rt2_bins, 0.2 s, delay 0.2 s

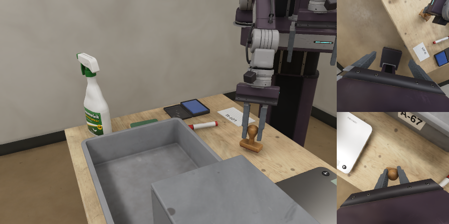R 623 -89 65, 26 0 -97, 0 -100 0, 30. L 406 41 233, 0 0 -100, 0 -100 0, 110. Camera 1388 -29 532, -82 -34 -46, -36 93 -4

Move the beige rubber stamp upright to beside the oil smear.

0 128 127 123 128 128 128 254 128 128 128 128 128 128 0
